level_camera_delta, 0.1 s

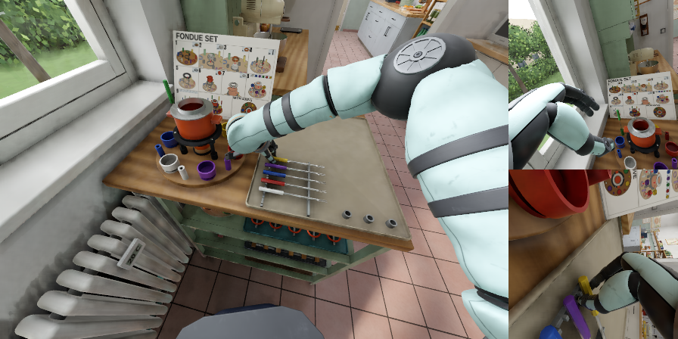R 77 402 394, 49 87 -10, 20 0 98, 2, tips 13 29 105, 13 50 106, 6 37 62. L -254 -61 171, 38 83 40, 42 23 -88, 45, tips 12 -10 104, 20 -67 105, 6 -68 105. Base. Head -6 36. Camera 425, 2 76 65, 100 -3 0

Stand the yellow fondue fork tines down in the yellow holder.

R500500500500500500498t501510497i502491497m500500497 L500500500500500500501t500500500i500500500 B500500500
